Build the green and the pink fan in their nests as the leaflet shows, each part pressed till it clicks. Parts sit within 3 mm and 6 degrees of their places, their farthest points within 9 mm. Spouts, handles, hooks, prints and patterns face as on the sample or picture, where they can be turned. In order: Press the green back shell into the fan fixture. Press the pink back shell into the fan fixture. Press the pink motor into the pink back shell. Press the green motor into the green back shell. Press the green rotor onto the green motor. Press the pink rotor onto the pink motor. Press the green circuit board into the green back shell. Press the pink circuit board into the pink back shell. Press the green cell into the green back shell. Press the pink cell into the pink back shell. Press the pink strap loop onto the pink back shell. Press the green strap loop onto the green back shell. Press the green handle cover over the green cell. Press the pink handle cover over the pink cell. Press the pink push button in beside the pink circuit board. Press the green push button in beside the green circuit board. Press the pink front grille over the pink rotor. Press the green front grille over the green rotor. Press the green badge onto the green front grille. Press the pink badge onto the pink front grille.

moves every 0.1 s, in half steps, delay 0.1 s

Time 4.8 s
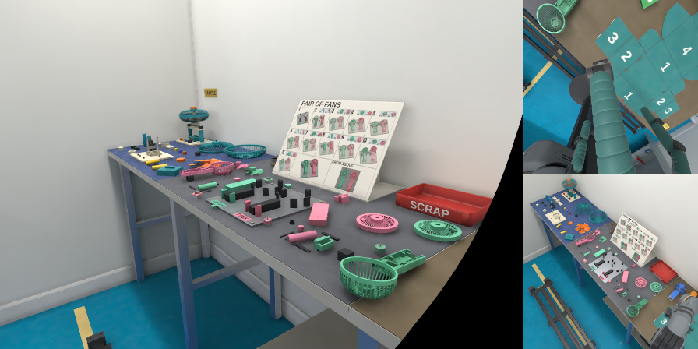C515 R578512312500600500581500559128e541418271

hold
B502500499
B506500495
B512500490
B519500485
B525500481
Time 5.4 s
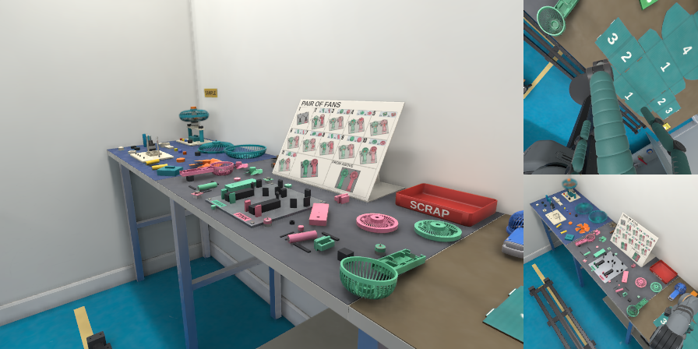C515 R578512313500600501582500557128e540418272

B531500476
B536501472
B541502467
B546503463
B551505460
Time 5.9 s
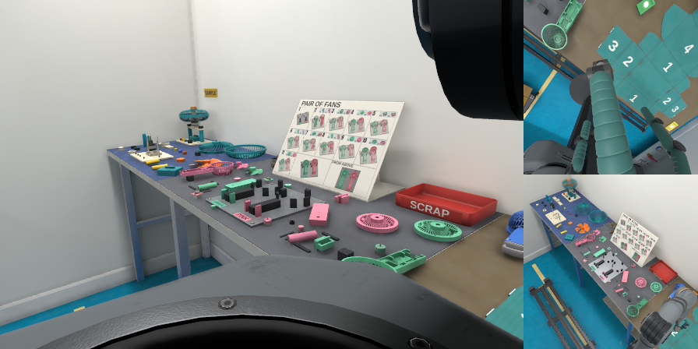C515 R575512321500600501587500549128e535418284

B554507457
B557509453
B559511450
B562514448
B563517446
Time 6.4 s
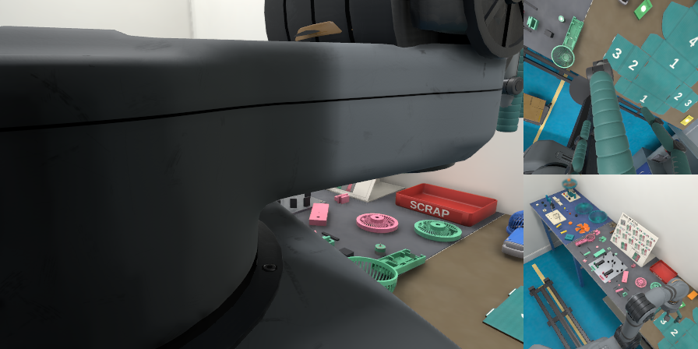C515 R570512333500600501594500533128e524418302

B563520444
B562523443
B561525442
B559527442
B556529442
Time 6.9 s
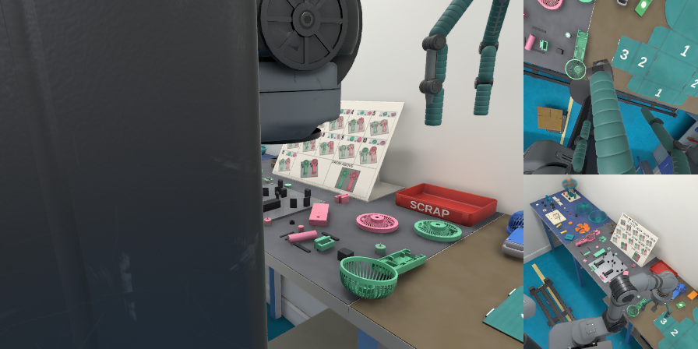C515 R561512343500600501599500512128e510418323

B553530442
B549531443
B545532444
B541531446
B537530448
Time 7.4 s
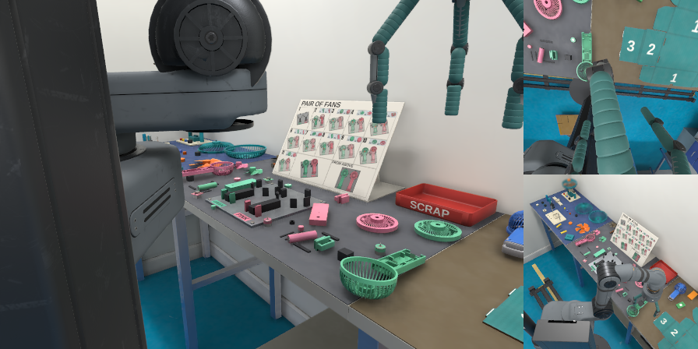C515 R549512347500600501600500490128e496418339

B533529450
B529528453
B525527456
B521524459
B518521463
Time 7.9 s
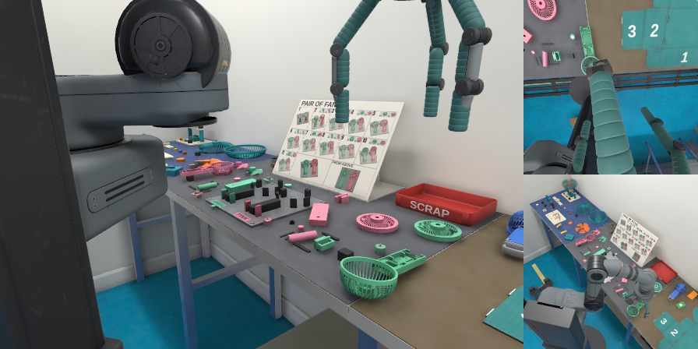C515 R539512346500600501596500473128e485418349

B515519467
B512517471
B510514475
B507511480
B505508485
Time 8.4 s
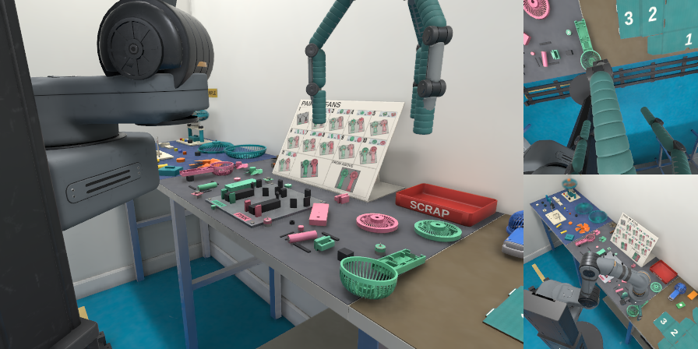C515 R532511344500600500593500462128e478418353

B504505490
B502503495
hold
hold
hold
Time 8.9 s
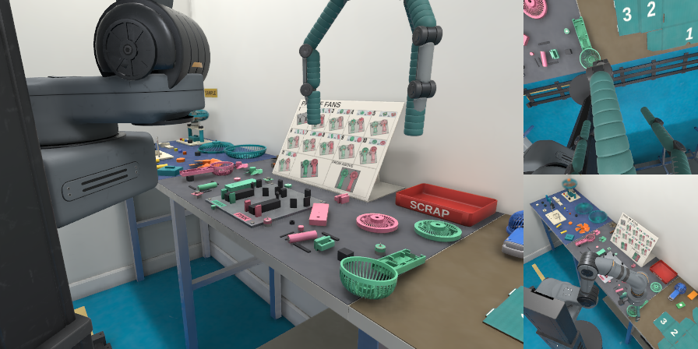C515 R531512343500600500592500460128e476418354

hold
hold
hold
hold
R504500506500502500460
R509502512498504502460
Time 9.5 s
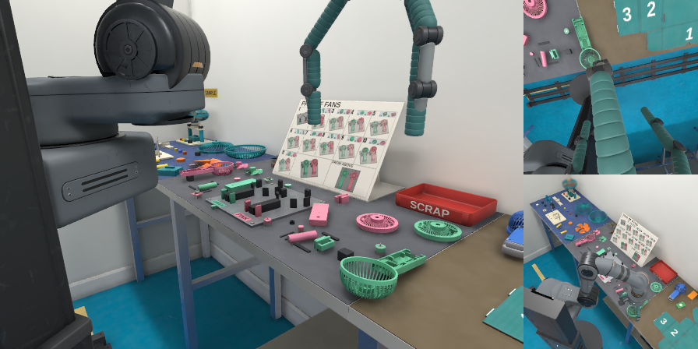C515 R531512343500600500591500460128e476418354

R517514523498508502460
R526528533498514502460
R532548543496518504460
R536566550494520504468
R541582554494520504500
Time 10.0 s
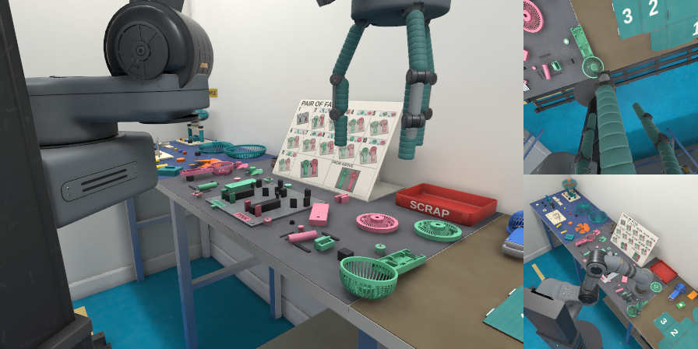C515 R537519351497600498586502449092e485420358

R541592554496522504500
R541598554496522502500
R541596554494522500500
R541596554494522500500
R540594552494520500500
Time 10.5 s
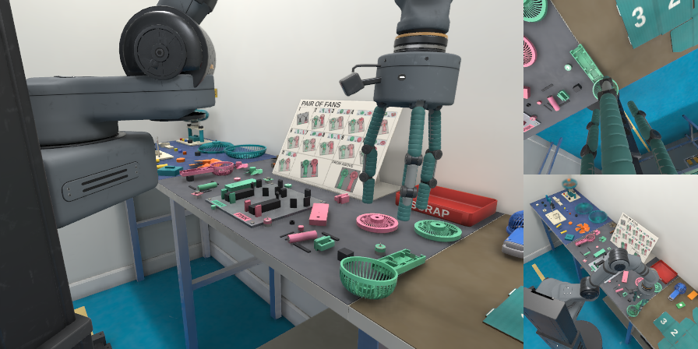C515 R548544366491599494574502432073e509429368

R536582544496518500500
R530568539496514500500
R521546525498510500500
R513528515498506498500
R506512506
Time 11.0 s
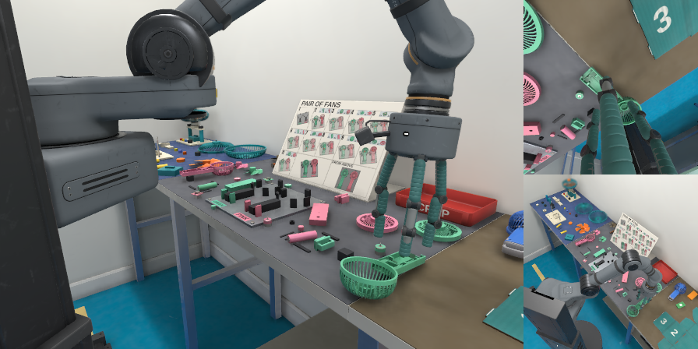C515 R555563376488599491564501423073e526445378

R502504502
hold
hold
R498510500
R498522498502502500500
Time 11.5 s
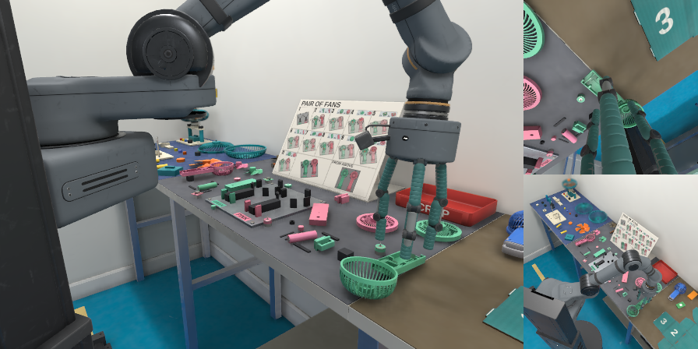C515 R556564376489599491563500423073e526446379

R496528498
R498526496
R496522498
R498516500
R500508500
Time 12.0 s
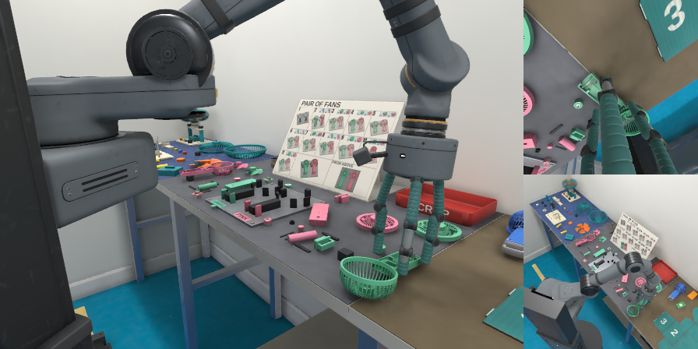C515 R555570376489599492562501422073e529450378

hold
hold
R500500500500500500475
R500500500
hold
hold
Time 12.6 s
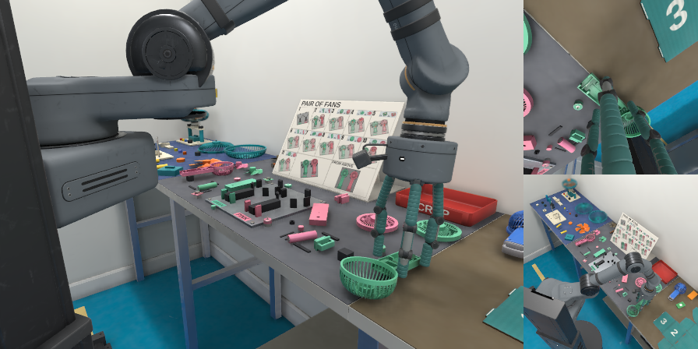C515 R555571375489599492563501422069e530450378

hold
hold
hold
hold
hold
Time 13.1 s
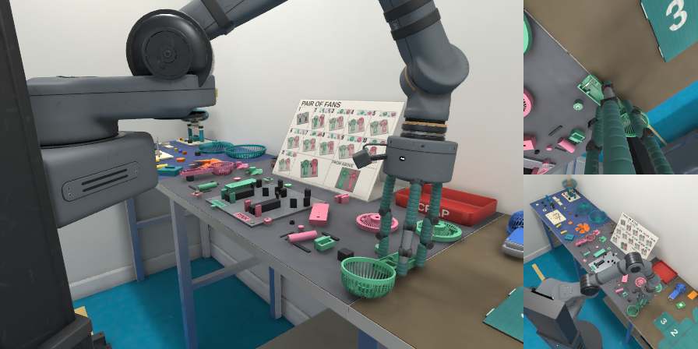C515 R555571375489599492563501422052e530450378

hold
R498486502500498500500
R496470506500494500500
R487446521502482500500
R474432537504468502500
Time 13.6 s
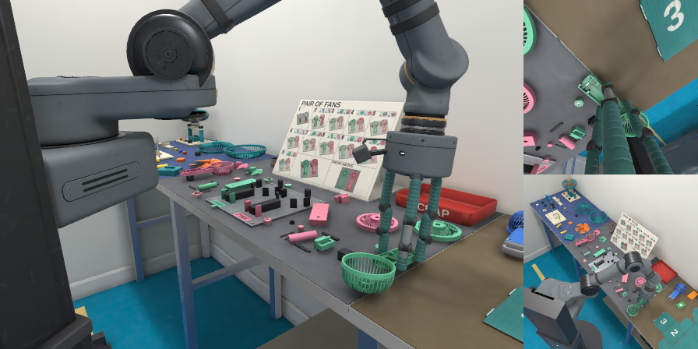C515 R555568376489599492564501423051e528448378

R461440558506452504500
R447462574508438504500
R440484585508426504500
R436496591508422506500
R436500591508422506500
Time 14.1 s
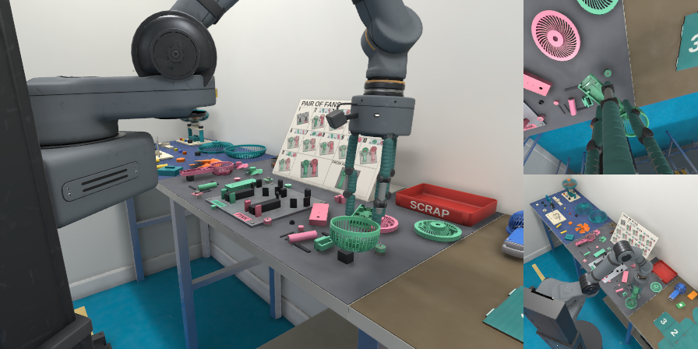C515 R543556392492599493593505462051e515436388

R436500591510422504500
R436500593510420504500
R436500593508422504500
R436500593508422502500
R436500591508422502500
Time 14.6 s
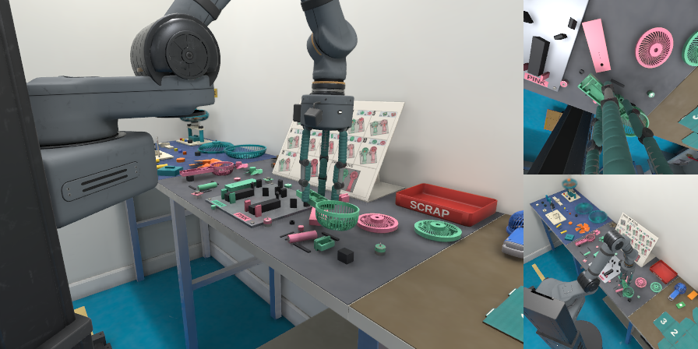C515 R526556417494600494593508536051e504433403

R436498591508422502500
R436500591506420502500
R436500593506420502500
R434500591506422502500
R436500591506422500500
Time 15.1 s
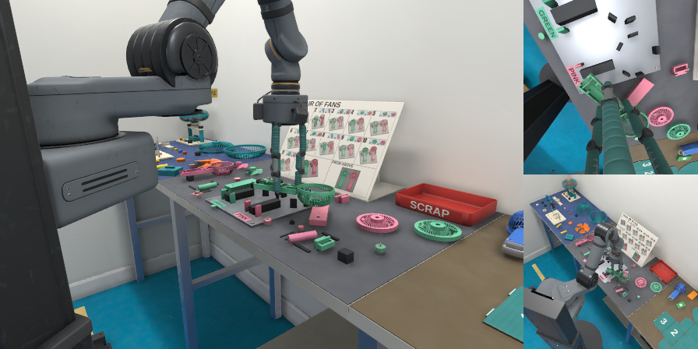C515 R508556442496600496544505590051e492433419

R436500591506422500500
R436500593506420500500
R438500589504422498500
R445504577504432498500
R455510566504444500500
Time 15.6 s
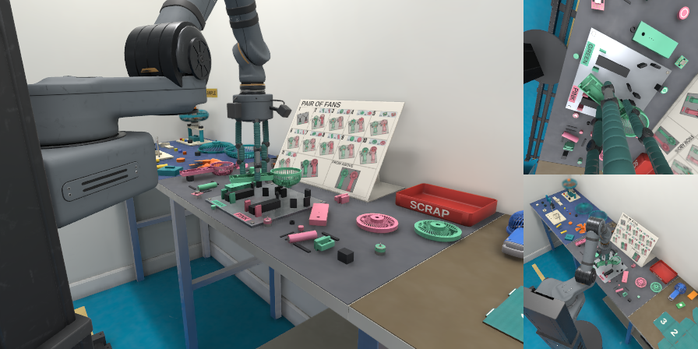C515 R491556466499600499471501596051e479436433

R470522543502462500500
R483532527502478500500
R493528512502490500500
R498520502
R500512498
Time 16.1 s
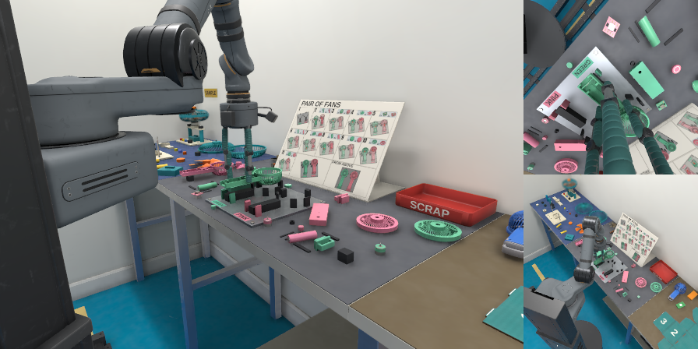C515 R483561477500600500442500581052e475441443

R502504498500502500505
R502500500
hold
hold
hold
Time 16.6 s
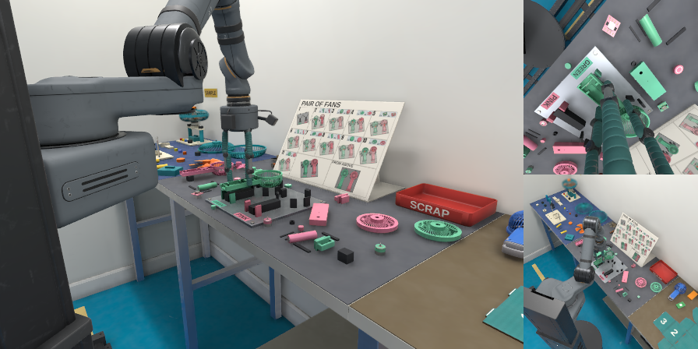C515 R483563477500600500443500582054e475442443

hold
R498502498
R496504498
R498506498
R500506500
R500508500
R500510500
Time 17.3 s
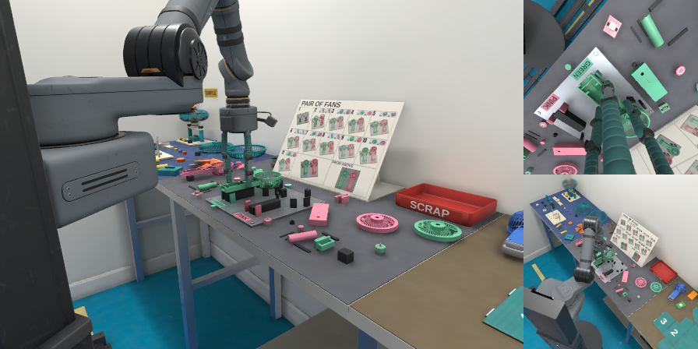C515 R483564477500600500443500582054e475443444

R500510500
R500510500
R500510500
R500512500
R500516500
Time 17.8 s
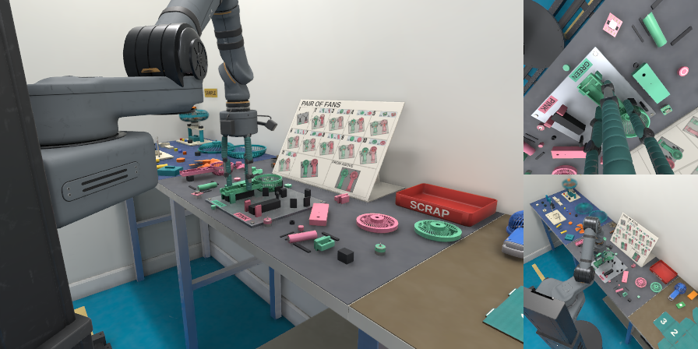C515 R483566477500600500442500582054e475444445

R500522500
R500524500
R500526498500498502504
hold
R500524498
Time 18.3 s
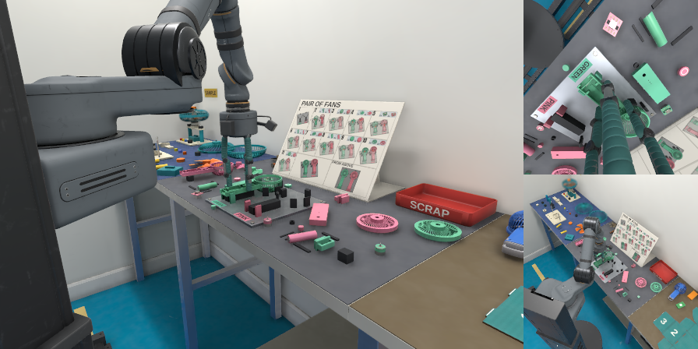C515 R483567477500600500443500582055e475445446

R500516498
R500508498
R500502500
R500498500
R500496500
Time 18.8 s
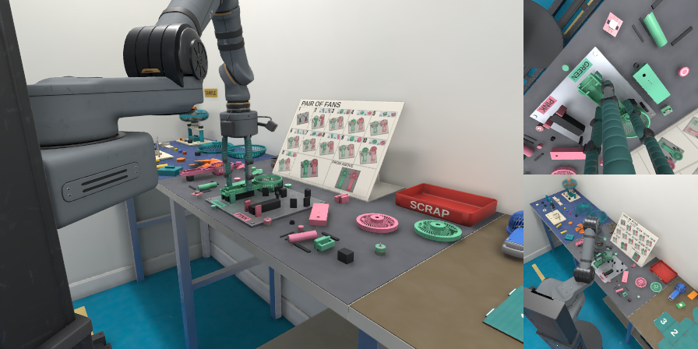C515 R483567477500600500442500582055e475445445

hold
hold
R500500500500500500500
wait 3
R500500500500500500510
hold
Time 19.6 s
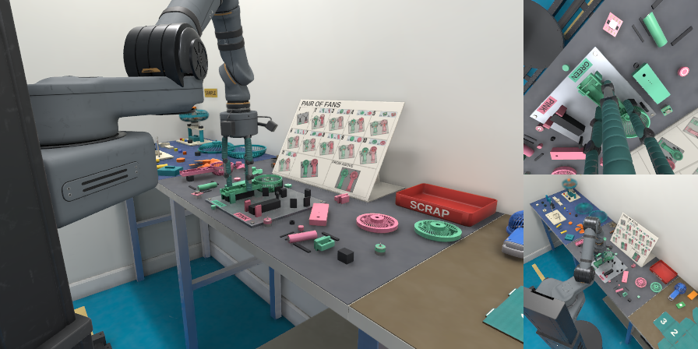C515 R483567477500600500442500582055e475444445

hold
hold
R500496498
R500488498500502500500
R500478498500508500500
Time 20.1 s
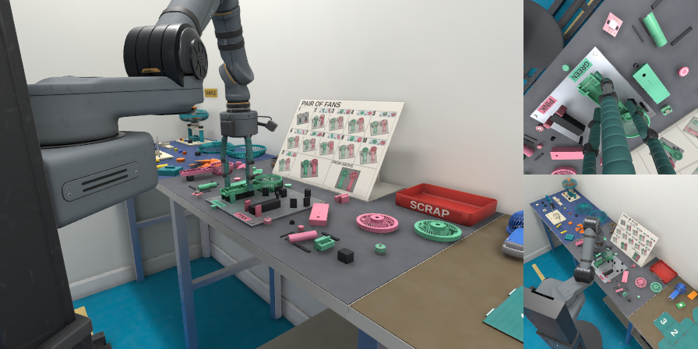C515 R483566477500600500442500582065e475444445

R500468498498520500500
R502468498498534500500
R504476498500548500500
R504488494500560500508
R504496494500568500500
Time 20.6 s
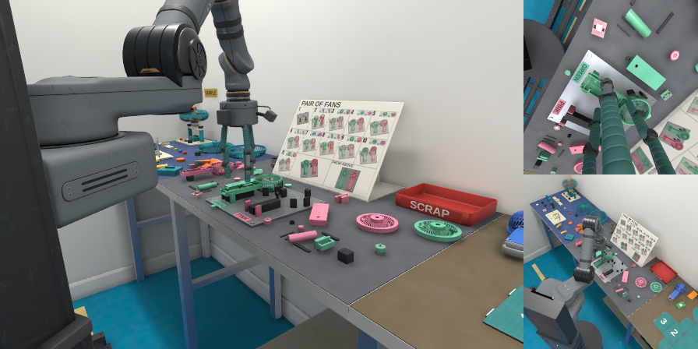C515 R483559476500600500464500593065e474440441

R504500494500572500500
R504502494500574500500
R504502494500570500500
R504500496500560498500
R504500496500546498500
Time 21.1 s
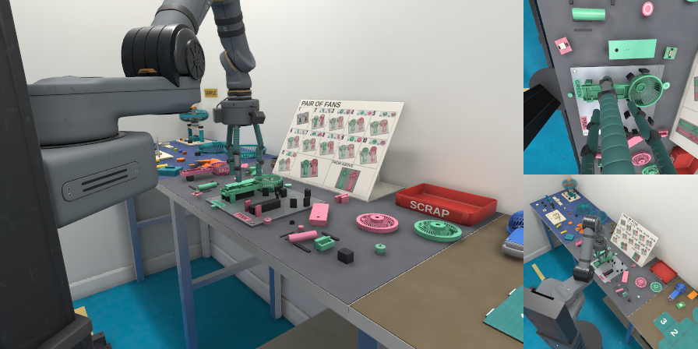C515 R484559475500600500529500596073e475438441

R502502498500530500500
R502502498500518500500
R500502500500508500500
R500502500
R500502500
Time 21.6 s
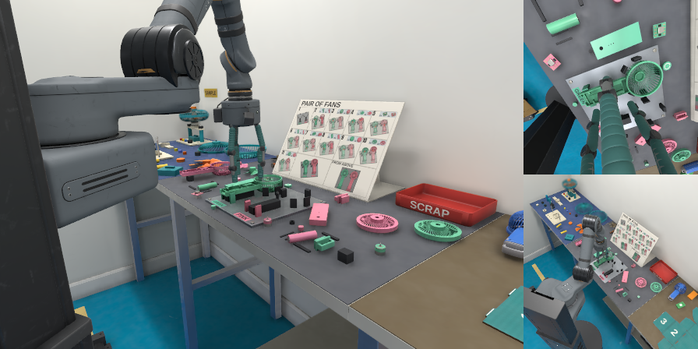C515 R485559474500600500553500585073e474438441

hold
hold
hold
B502504500
B507513500
B514523500
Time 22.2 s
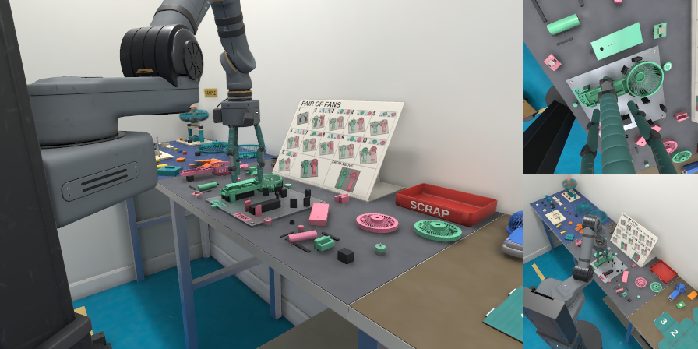C515 R484559475500600501553499585073e474438442

B521533500
B525542500
B528549500
B532553500
B534555500
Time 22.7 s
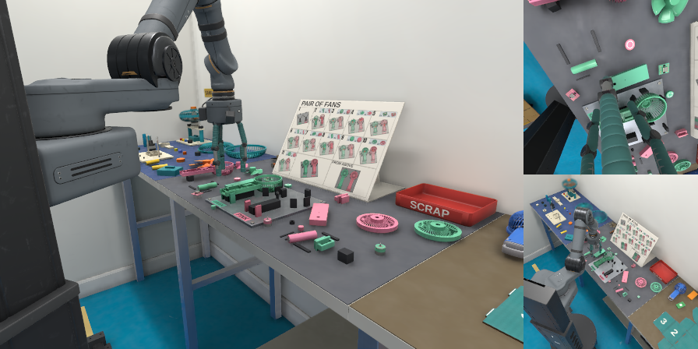C515 R470559495500600501553499585073e462438459

B533556499
B532554499
B530550500
B526545500
B522537500
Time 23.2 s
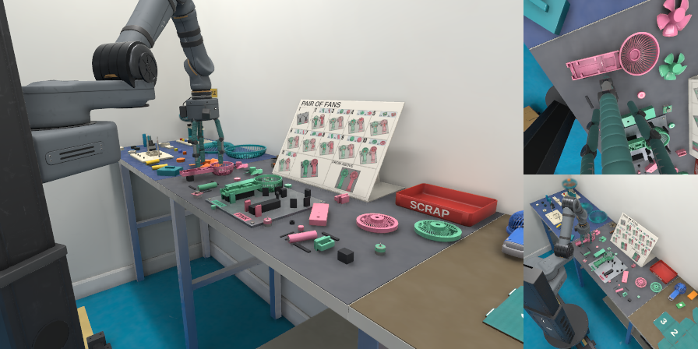C515 R450560522501600500553500585073e442438487

B517528500
B511518500
B505507500
hold
hold
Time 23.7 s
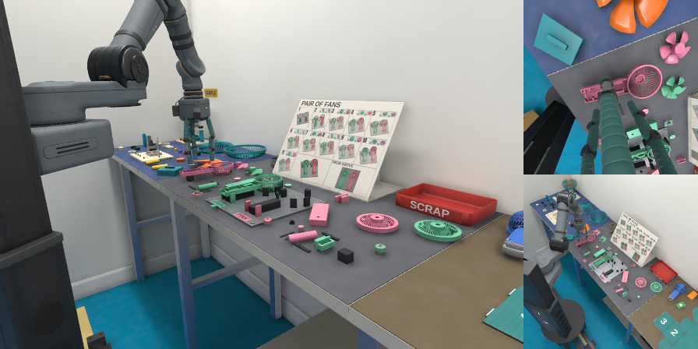C515 R443560533501600500553500585073e433438500

hold
hold
hold
hold
hold
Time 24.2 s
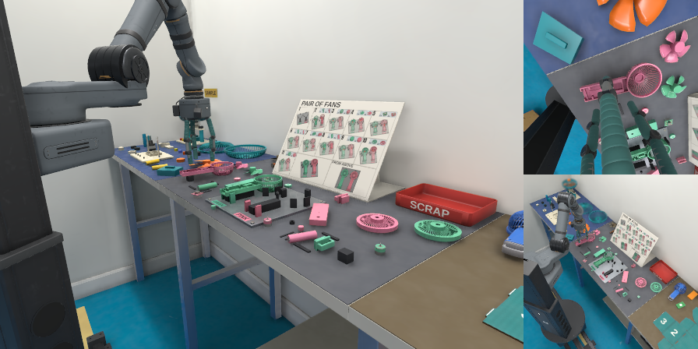C515 R443560532500600500553500585073e433438500

R500508500
R500516500
R500524500
R500528500
R500528500
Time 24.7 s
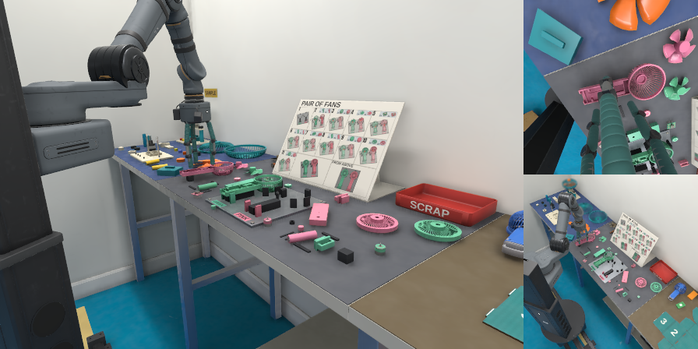C515 R443564532500600500553500585073e434440502

R500524500
R500516500
R500510500
hold
R500502500
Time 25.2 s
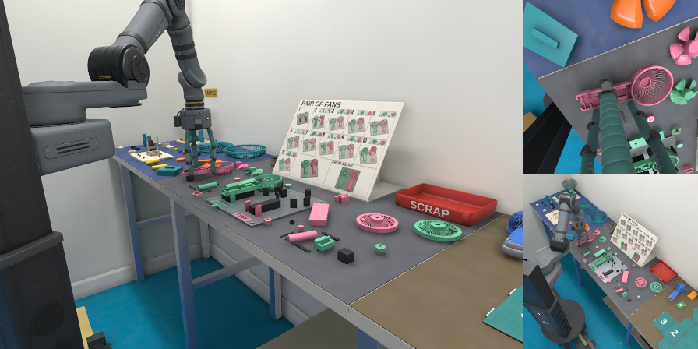C515 R443568533500600500553500585073e435444505

R500500500500500502475
hold
R502500500500500500500
hold
hold
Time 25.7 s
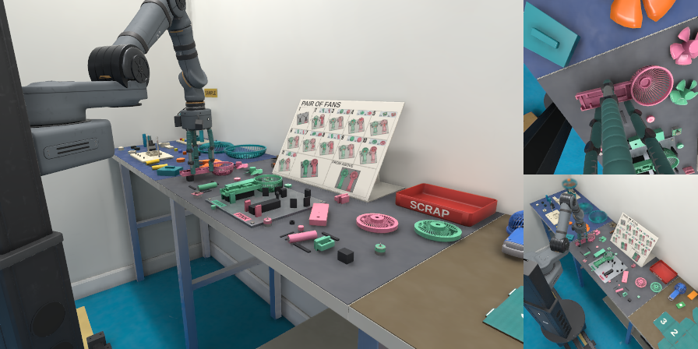C515 R444568533500600500553500585056e435444505

hold
hold
hold
hold
hold
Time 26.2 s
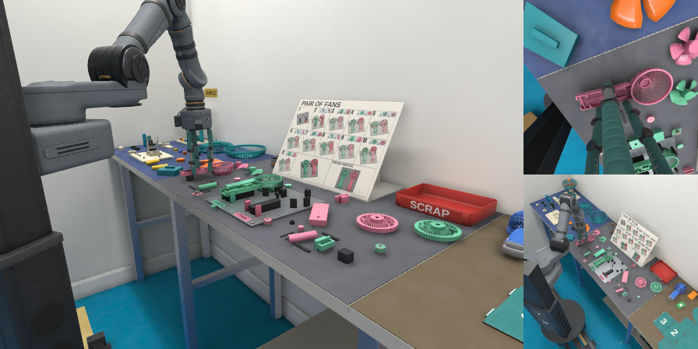C515 R444568533500600500553500585051e435444505

R502486496500500500497
R507470488
R519446473500498500500
R530430459
R543438440500498500500
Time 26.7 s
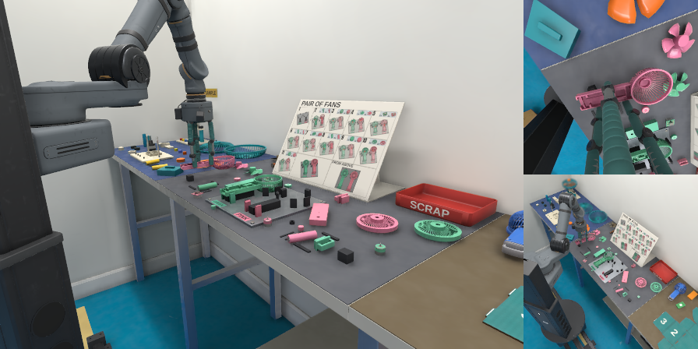C515 R446560529500600501552499585050e435439499

R553460428500496500500
R558482419
R558494417498496500500
R558500415
R558502415498496500500
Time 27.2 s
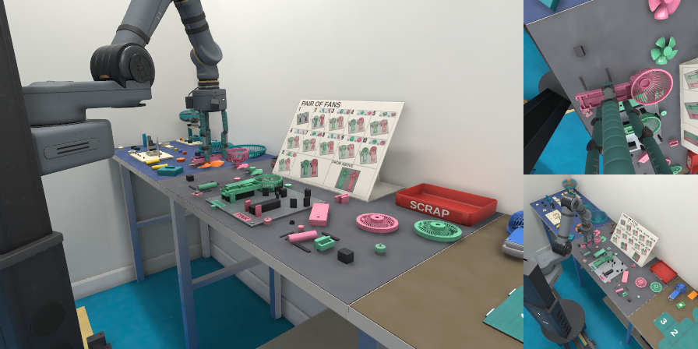C515 R461552508500600501549499587050e443430481

R560500417
R560500417500498500500
R558500415500496500500
R558500415
R560500417498498498500
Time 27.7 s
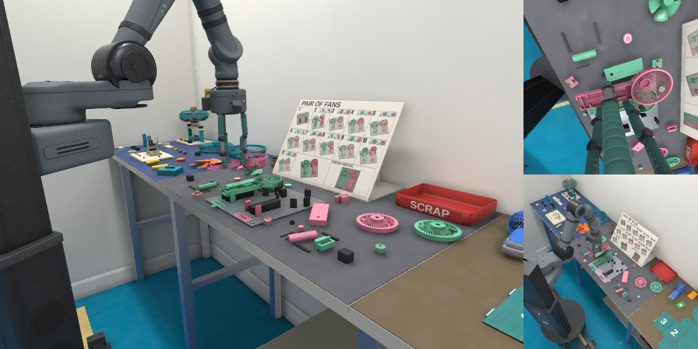C515 R477553486500600501546499589050e454429465

R560500417498496498500
R558500417498496500500
R558500417
R558506419500498500500
R554514421500496498500
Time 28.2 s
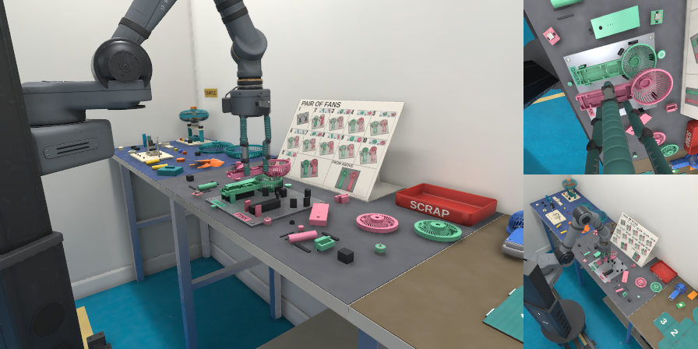C515 R493553463500600500544500590050e463430449

R545530434
R536544450500498498500
R523542469
R511528483
R504514494
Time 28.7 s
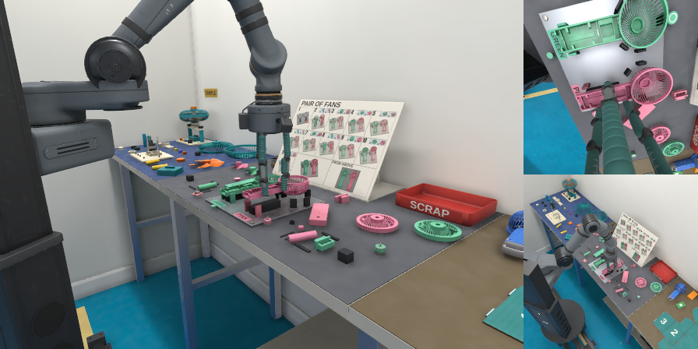C515 R503562449500600501542499591051e474437440

R500506500
hold
hold
hold
R500504500
R500510500498500500500
